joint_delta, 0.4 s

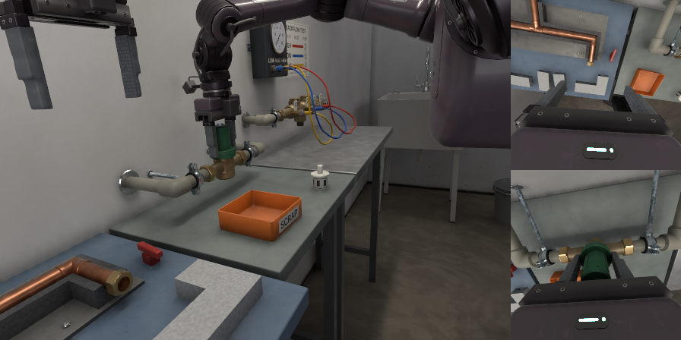R joints 111 1 -115 66 -77 29 160, 560 -5 114, 0 0 -100, -11 -99 0, 57. L joints -25 144 25 88 -79 48 118, 495 364 271, 0 0 -100, 0 -100 0, 110. Torso joints 658. Base. Camera 164 627 278, 43 -86 -28, -90 -43 -7

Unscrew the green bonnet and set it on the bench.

R552481412534591571070486 L499500500499501500499500 B500500500
